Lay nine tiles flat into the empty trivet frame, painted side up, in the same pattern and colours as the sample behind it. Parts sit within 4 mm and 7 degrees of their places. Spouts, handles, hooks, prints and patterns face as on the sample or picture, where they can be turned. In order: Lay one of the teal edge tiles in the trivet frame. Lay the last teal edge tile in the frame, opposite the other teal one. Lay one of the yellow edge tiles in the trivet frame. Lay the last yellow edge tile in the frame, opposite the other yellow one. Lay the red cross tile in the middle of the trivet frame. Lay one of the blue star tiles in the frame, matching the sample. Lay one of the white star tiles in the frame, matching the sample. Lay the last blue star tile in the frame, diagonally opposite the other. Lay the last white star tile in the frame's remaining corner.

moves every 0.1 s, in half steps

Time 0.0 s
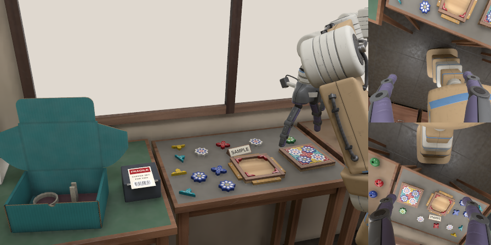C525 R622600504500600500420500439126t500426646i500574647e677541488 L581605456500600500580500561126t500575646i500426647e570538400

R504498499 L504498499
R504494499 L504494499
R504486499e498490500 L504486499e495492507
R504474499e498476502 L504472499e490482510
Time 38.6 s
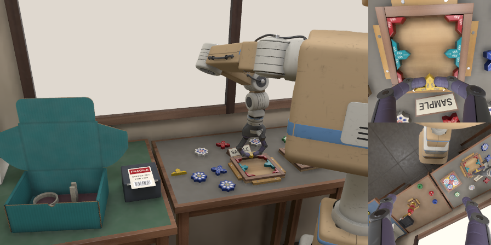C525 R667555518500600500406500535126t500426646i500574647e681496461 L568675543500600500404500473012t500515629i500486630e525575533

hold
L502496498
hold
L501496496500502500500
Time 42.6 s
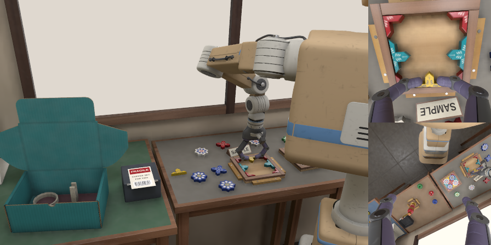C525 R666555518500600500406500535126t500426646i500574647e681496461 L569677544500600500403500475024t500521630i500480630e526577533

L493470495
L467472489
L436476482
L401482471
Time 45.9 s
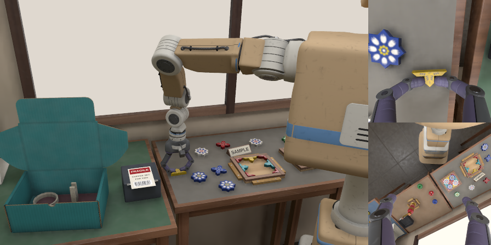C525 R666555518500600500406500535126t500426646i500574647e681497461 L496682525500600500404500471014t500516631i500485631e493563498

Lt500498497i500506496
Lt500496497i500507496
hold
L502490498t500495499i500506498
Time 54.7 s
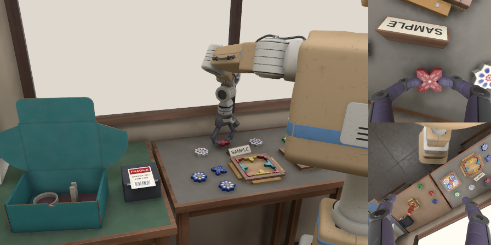C525 R666555518500600500406500535126t500426646i500574647e681496461 L543678578500600501419501441027t500523630i500479630e530576535

L503464493
L512464479498496500500
L525468457498488500500
L542476433500482500500
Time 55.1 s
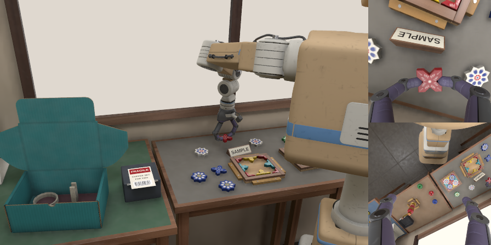C525 R666555518500600500406500535126t500426646i500574647e681496461 L546672574500600500422500438027t500523630i500479630e525572533

L559486407500476500500e472494484
L567492390500472500500
L572496383500470500500
L569506388498470498500
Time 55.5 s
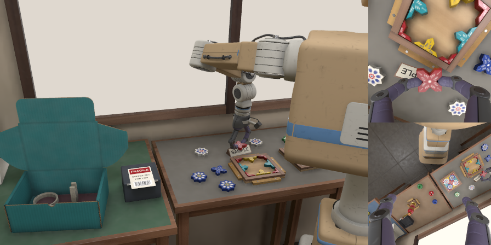C525 R667555517500600500406500535126t500426646i500574647e681496461 L559670552499600501435501424027t500523630i500479630e519572530

L566516395498472498500
L553520416498478498500
L536518442498486498500
L520512469500492500500
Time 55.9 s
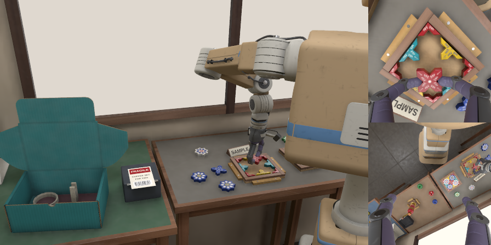C525 R667555518500600500406500535126t500426646i500574647e681497461 L570675534500600500449500414027t500523630i500479630e524579531

L509504486500496500500
hold
hold
hold
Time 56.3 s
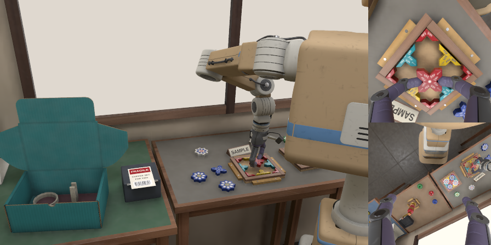C525 R666555518500600500406500535126t500426646i500574647e681497461 L571676533500600500450500413027t500523630i500479630e525580531

L502498500500498500500
L502500502
L502502502500498500500
L502502500
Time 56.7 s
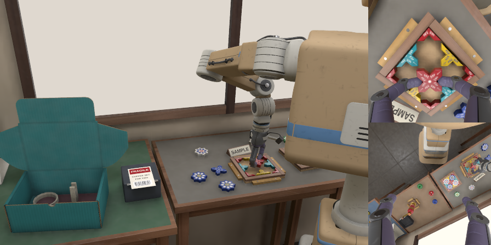C525 R667555518500600500406500535126t500426646i500574647e681497461 L572676533500600500452500412027t500523630i500479630e525580531

L502504498
L501506496
L501510496
L500512498
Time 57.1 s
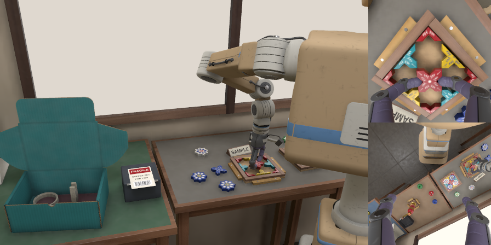C525 R666555518500600500406500535126t500426646i500574647e681497461 L572679533500600500452500412027t500523630i500479630e526581531

L500510498
L502504498
L502500498
hold
hold
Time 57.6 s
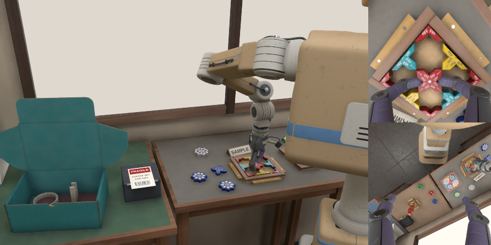C525 R667555518500600500406500535126t500426646i500574647e681497461 L572680533500600500452500413027t500523630i500479630e526582531

L502496498t500496498i500506498
Lt500499499i500502499
L502494498t500501500i500499500
L502490498t500503500i500497500e503490505
L502484498t500505500i500495500
L502476498t500511502i500488501
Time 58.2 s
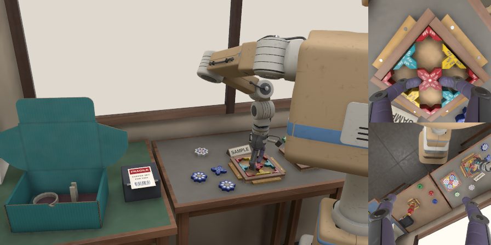C525 R666555518500600500406500535126t500426646i500574647e681496461 L572679533500600500452500413033t500526630i500476631e526581532

L497472497t500508501i500491501
L490470494500502500500
L466472487500510500500
L440476479500518500500
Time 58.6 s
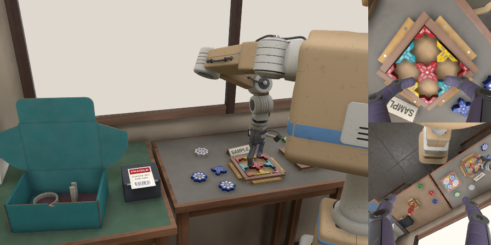C525 R667555518500600500406500535126t500426646i500574647e681496461 L568673532500600500449500414049t500534631i500467631e521577530

L405484469500528500500
L378490458500536502500
L364496453500540500500
L362500454500542500500
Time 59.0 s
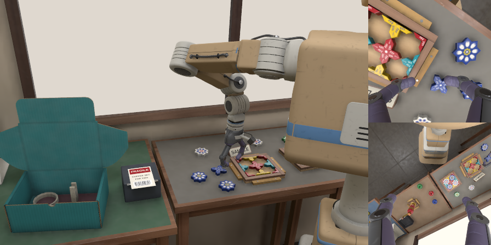C525 R666555518500600500406500535126t500426646i500574647e681496461 L543671524500600500429500429050t500534631i500467631e501569513

L371504458500540500500
L384508461500536502500
L418508474500526502500
L446506482500516500500
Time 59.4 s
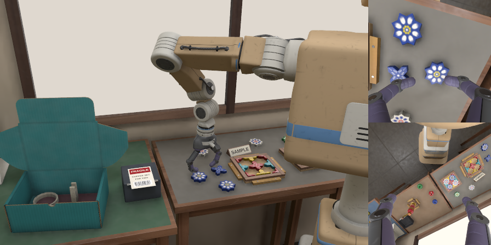C525 R666555517500600500406500535126t500426646i500574647e681496461 L521673517500600500415500448050t500534631i500467631e492560496

L477502491500508500500
hold
L500498498
hold
L502498498
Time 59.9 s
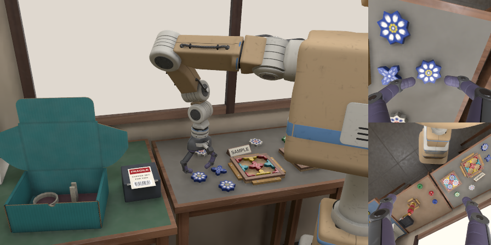C525 R667555518500600500406500535126t500426646i500574647e681496461 L516674516500600500412500452050t500534631i500467631e491559495

L502508498
L502520498
L503522497
L502520498
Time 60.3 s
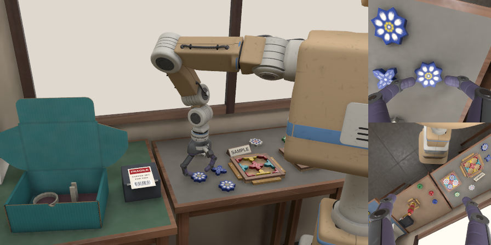C525 R666555518500600500406500535126t500426646i500574647e681496461 L516678516500600500412500452050t500534631i500467631e492561497

L502514498
L502508498
L502504498
hold
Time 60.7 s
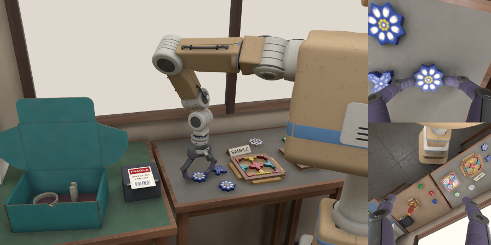C525 R666555518500600500406500535126t500426646i500574647e681496461 L516681516500600500412500452050t500534631i500467631e493563499

L502496498
hold
Lt500495499i500505499
hold
hold
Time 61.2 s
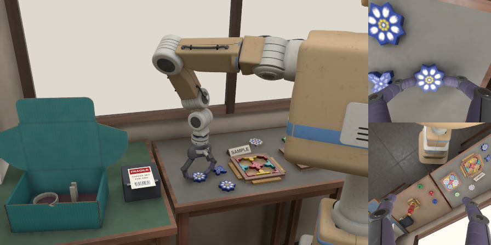C525 R666555518500600500406500535126t500426646i500574647e681496461 L516681516500600500412500452045t500531630i500469631e493563499

Lt500497500i500501500
Lt500495499i500504499
Lt500493498i500508497
L502496498t500492497i500510496
L502490498i500511496
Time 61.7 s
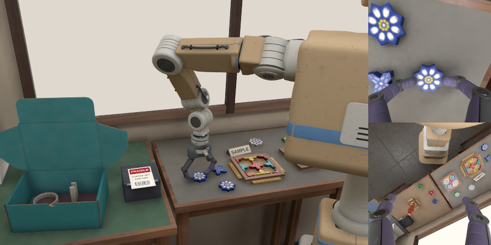C525 R666555518500600500406500535126t500426646i500574647e681496461 L516681516500600500412500452043t500529631i500469631e493563499

L502484498
L502474498i500510496
L502468498
L503464497500502500500
